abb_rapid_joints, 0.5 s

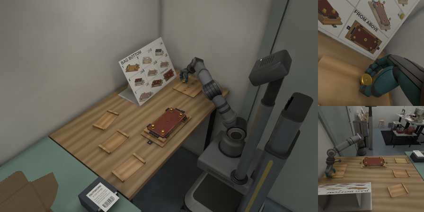R joints 160 -38 113 85 55 47 -34, 552 -224 31, 0 0 -100, 91 -41 0, 31, tips 12 17 104, 20 61 105, 6 61 105. Torso joints 344. Base. Camera -179 1008 1006, 46 -60 -65, -79 -62 1
MoveAbsJ [159.9,-37.6,112.8,85.3,54.9,47.3,-33.9], vmax, fine, tool0;
g_MoveTo 30.9;
Set_thumb [12.4,17.4,104.4];
Set_index [20.3,60.6,105.2];
Set_middle [5.7,61.1,105.2];
Set_torso [343.6];
Set_base [0.0,0.0,0.0];

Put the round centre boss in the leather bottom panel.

g_MoveTo 22.2;
Set_thumb [13.3,22.5,103.7];
Set_index [19.4,56.0,104.4];
Set_middle [5.7,56.3,104.5];
